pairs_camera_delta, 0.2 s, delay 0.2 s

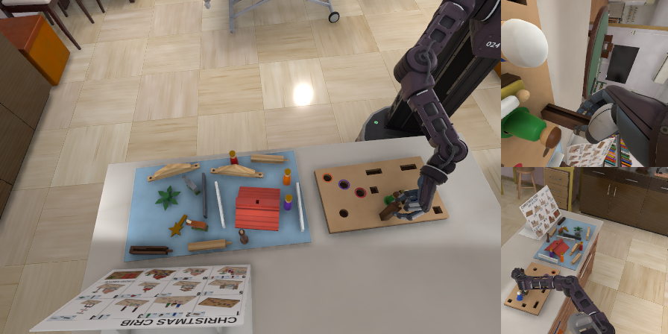R 410 118 772, -76 39 51, 12 86 -49, 15, tips 11 25 104, 21 53 105, 4 53 105, -8 36 47, -19 35 43. Base. Camera 1597, -7 -48 -87

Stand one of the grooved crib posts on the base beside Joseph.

position x=+0 y=+0 z=+0 rotation rx=-0.1 ry=+0.0 rz=+0.0 grip=+1 thumb thumb_x=+0 thumb_y=-2 thumb_z=+0 index index_x=+0 index_y=+2 index_z=+0 middle middle_x=+0 middle_y=+2 middle_z=+0 ring ring_x=+0 ring_y=+0 ring_z=+0 little little_x=+1 little_y=-1 little_z=+1 | base forward=+0 left=+0 turn_left=+0.0
